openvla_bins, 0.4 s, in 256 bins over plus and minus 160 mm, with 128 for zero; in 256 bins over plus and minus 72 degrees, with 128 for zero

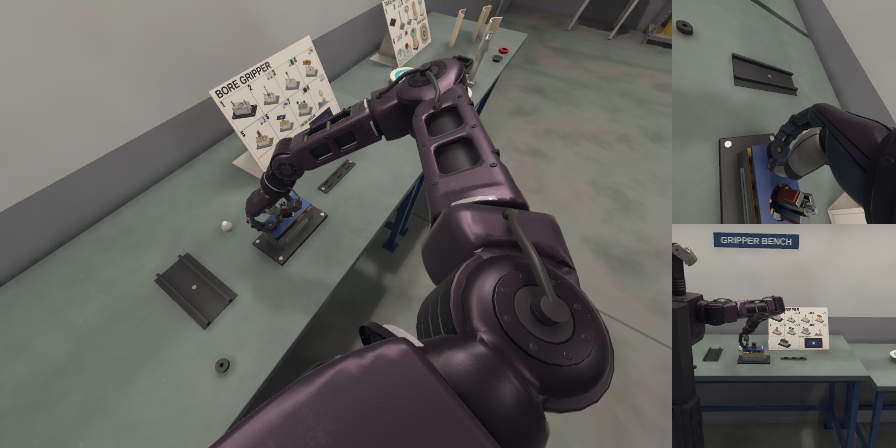R -163 2 625, 10 54 84, -98 20 -1, 25, tips 13 19 104, 20 55 105, 5 57 105, -8 34 55, -18 33 50. Base. Camera 617, 0 -56 -83

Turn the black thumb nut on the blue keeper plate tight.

128 128 128 128 151 162 67 128 127 128 128 129 128 128 124 128 128 128 128 128 128 128 128 128 128
